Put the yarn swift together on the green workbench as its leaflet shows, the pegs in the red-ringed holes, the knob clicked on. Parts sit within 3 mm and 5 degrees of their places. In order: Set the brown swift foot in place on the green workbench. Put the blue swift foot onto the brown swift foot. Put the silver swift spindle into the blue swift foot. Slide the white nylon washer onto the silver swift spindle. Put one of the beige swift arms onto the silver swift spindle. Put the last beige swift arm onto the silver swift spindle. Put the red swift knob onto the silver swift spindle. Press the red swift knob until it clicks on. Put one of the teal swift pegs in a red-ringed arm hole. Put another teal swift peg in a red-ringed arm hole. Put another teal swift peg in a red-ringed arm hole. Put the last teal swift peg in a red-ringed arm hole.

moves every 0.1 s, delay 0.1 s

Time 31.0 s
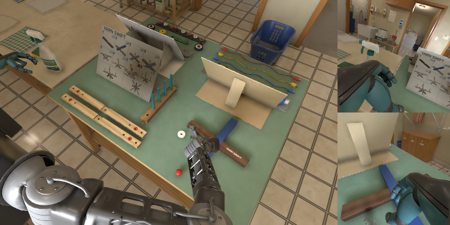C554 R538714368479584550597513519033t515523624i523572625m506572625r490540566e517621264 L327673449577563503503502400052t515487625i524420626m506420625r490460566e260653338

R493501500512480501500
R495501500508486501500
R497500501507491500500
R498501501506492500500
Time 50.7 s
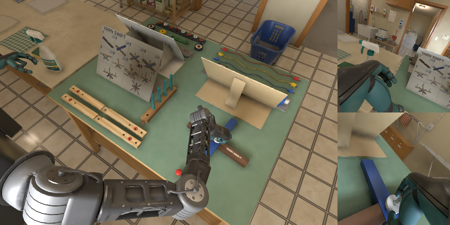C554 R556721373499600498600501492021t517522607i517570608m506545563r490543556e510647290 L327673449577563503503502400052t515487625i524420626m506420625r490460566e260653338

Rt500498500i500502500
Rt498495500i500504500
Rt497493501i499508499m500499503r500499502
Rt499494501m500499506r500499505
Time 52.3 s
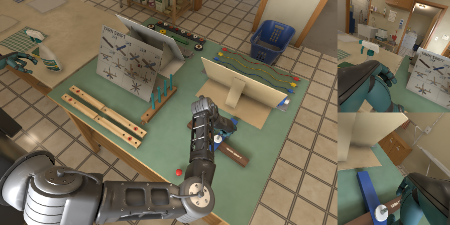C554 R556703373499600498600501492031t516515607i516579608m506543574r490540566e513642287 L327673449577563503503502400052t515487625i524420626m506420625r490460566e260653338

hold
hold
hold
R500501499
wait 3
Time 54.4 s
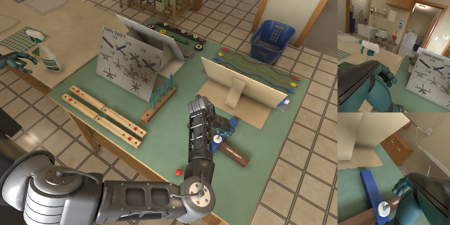C554 R551703375499600498600501495072t515504624i523591625m506592625r490540566e513641287 L327673449577563503503502400052t515487625i524420626m506420625r490460566e260653338

R442491520500488500500t500504500i500499500m500493500
R441490520500487501500t500508500i500498500m500501500
R441490520500487501500t500503500i500496500m500497500
R441491520500487501500i500496500m500498500
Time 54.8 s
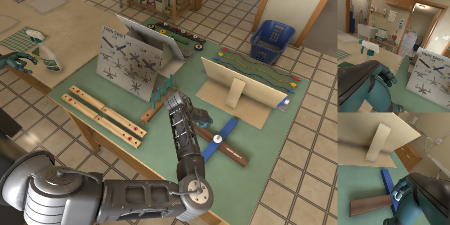C554 R530699382500600498599500511056t515511624i523584625m506582625r490540566e512643289 L327673449577563503503502400052t515487625i524420626m506420625r490460566e260653338

R441492521500487501500i500497500m500497500e493507521
R441495520500487501500t500503500e492506523
R441497520501488500500t500507500i500497500m500498500r500500499e489509525
R441501519501488500500t500501500i500499500m500499500r500500501e486512526
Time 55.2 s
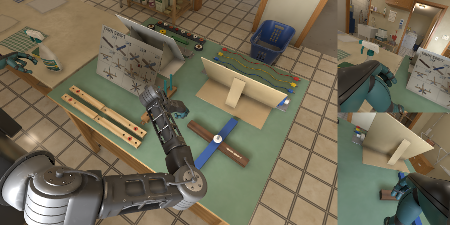C554 R501695391500600498595501533050t515515624i523580625m506580625r490540566e509647297 L327673449577563503503502400052t515487625i524420626m506420625r490460566e260653338

R441504519500487501500t500498500m500499500e484512527
R442507520500487501500r500500501e482512528
R443511520500488500500e479512529
R443514519500488500500e477512528
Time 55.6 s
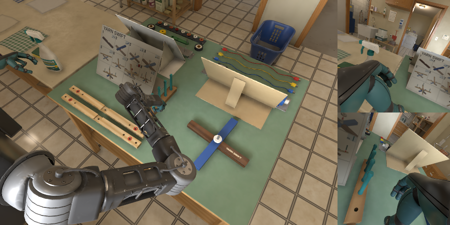C554 R476697399500600499587501550048t515516624i523579625m506579625r490540566e502652309 L327673449577563503503502400052t515487625i524420626m506420625r490460566e260653338

R442516519500487501500e475512527
R442518519501487501500e473512526
R443519518501488500500e471510526
R444519518501488500500
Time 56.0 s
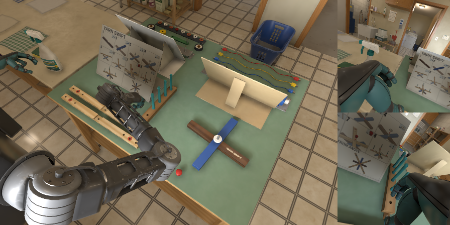C554 R450703408500600499576501565049t515515624i523579625m506579625r490540566e491657321 L327673449577563503503502400052t515487625i524420626m506420625r490460566e260653338

R445518518501488501500
R449516517500489501500
R458513514500491500500e473503518
R469510510501493500500e481500513
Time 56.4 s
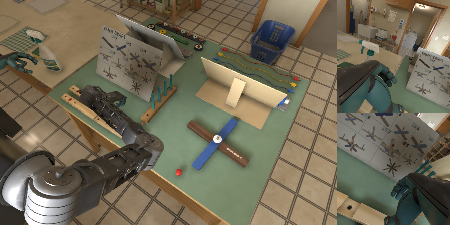C554 R427711415500600499564501577049t515515624i523579625m506579625r490540566e476661331 L327673449577563503503502400052t515487625i524420626m506420625r490460566e260653338

R481507506501495500500
R489504503
hold
R499500501
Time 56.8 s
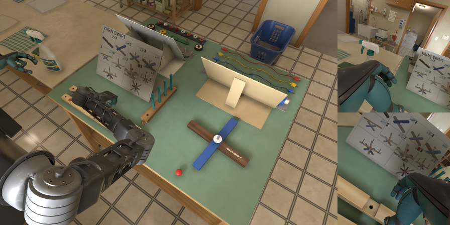C554 R417715418500600499558501582049t515515624i523579625m506579625r490540566e470661335 L327673449577563503503502400052t515487625i524420626m506420625r490460566e260653338

hold
hold
R500506498500499501500
R500514497
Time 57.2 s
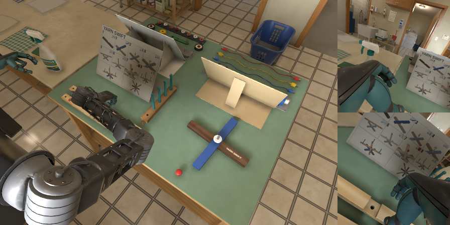C554 R417715419500600500557501582049t515515624i523579625m506579625r490540566e470661336 L327673449577563503503502400052t515487625i524420626m506420625r490460566e260653338

R500521497
R500523498t500505500i500495500m500495500
R500520498
R500514499m500495500
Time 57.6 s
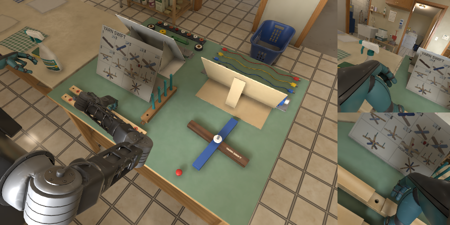C554 R417724418499600499557501582045t515517624i523577625m506577625r490540566e469664334 L327673449577563503503502400052t515487625i524420626m506420625r490460566e260653338

R500507500t500504500i500495500m500495500
Rt500504500i500495500m500495500
Rm500495500
Rt500504500i500498500m500500501
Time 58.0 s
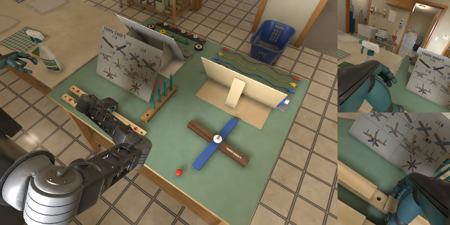C554 R417726418499600499557501582035t515522624i523572625m506572625r490540566e468665333 L327673449577563503503502400052t515487625i524420626m506420625r490460566e260653338

Rt500506499i500497499m500497499r500500499
Rt502519495i499491498m500491497r500500497
Rt503531490i498484496m499484494
R500500500t503533487i498483495m499483493r500500497
R500499500t503534487i498482495m499482493r500500497
R500495500r500500497
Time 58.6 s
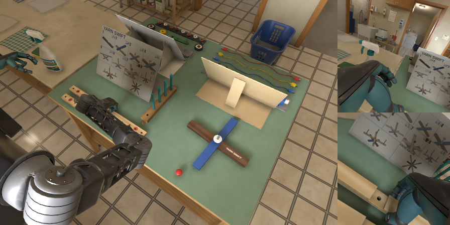C554 R417726417499600499557501582030t515525624i523570625m506570625r490540563e468665333 L327673449577563503503502400052t515487625i524420626m506420625r490460566e260653338

R500489500i498482495r500500497
R500479501r500500497e506492505
R500470501e508489506
R501459501r500501497e509488507
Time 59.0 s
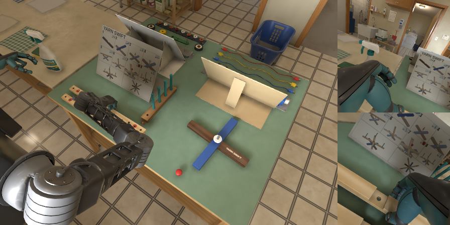C554 R417720417499600499557501582030t515525624i523570625m506570625r490540559e469663334 L327673449577563503503502400052t515487625i524420626m506420625r490460566e260653338

R503453499e511487506
R517457496500498500500
R534466491500495500500r500501499 L502500500
R549476485500493501500 L509504500500502502500
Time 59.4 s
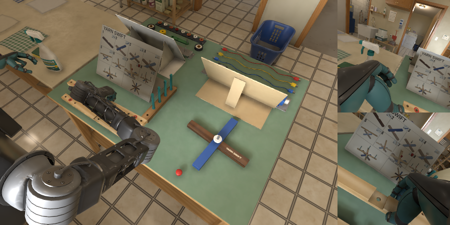C554 R422702416499600500555501584030t515525624i523570625m506570625r490541557e475658335 L327673449577563503503502400052t515487625i524420626m506420625r490460566e260653338

R557483483500493502500e549486464 L519508499501503505500
R560486483500493502500r499502499e548482459 L535513499503505509500
R561486482500492501500e543481456 L550518499504508512500
R561486482500492501500e538480454 L557521499504509513500
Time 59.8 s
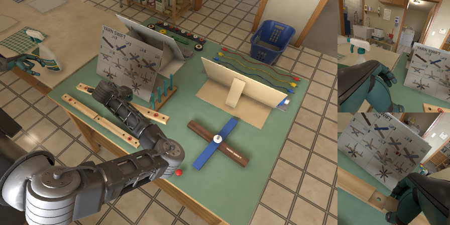C554 R446695409497600500545501589030t515525624i523570625m506570625r490543556e495652321 L338677448571571500496504400052t515487625i524420626m506420625r490460566e259651343

R561486483500492501500e533478453 L559522497504509514500e509501546
R561488483501492501500e528476453 L559523493504509515500
R561490482501493502500e523475454 L557523490505509515500
R560493482500493502500 L553523483505510514500e528522530
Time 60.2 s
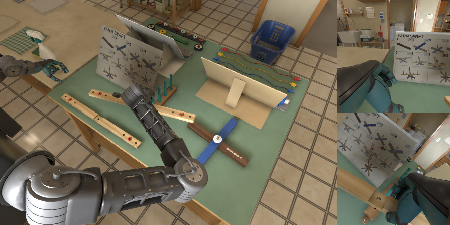C554 R472690401497600500534501594030t515525624i523570625m506570625r489544555e510643301 L363688446554584496481508402052t515487625i524420626m506420625r490460566e262651362

R560496482500492501500 L551523477504510514500
R561499482501492501500 L549523471504509514500
R561502482501493501500 L545523466504509514500
R561505482500493501500 L542523459504510514500
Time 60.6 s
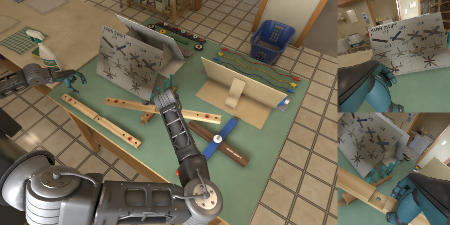C554 R498689394495600500523501597030t515525624i523570625m506570625r489544555e516633283 L384698436534594496466508406052t515487625i524420626m506420625r490460566e276662372

R561508482500493501500 L539523455504510514500
R561512481500492501500 L537523454504509513500
R560514481501492501500 L535522455504508513500
R560514482501493501500 L531518461503507511500
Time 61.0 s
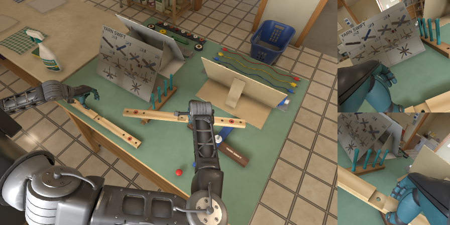C554 R524693386493600499511502599030t515525624i523570625m506570625r489544555e517629274 L400708417514599498452505413052t515487625i524420626m506420625r490460566e292674373

R560514482500493501500 L525514469502506509500
R558514483500492501500 L516510479502505506500
R556513483500492500500 L509506487501503504500
R548511486500494500500 L504503494
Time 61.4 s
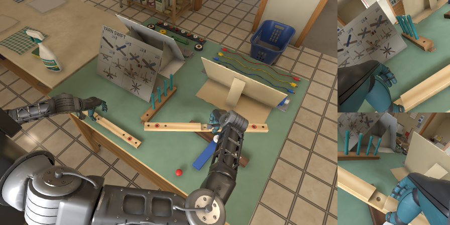C554 R550699378491600499500501600030t515525624i523570625m506570625r489544555e516632276 L409714405502600502445502417052t515487625i524420626m506420625r490460566e304681371

R538509489500495500500e498506524
R526506492500496500500e499502521
R516503495
R507501498
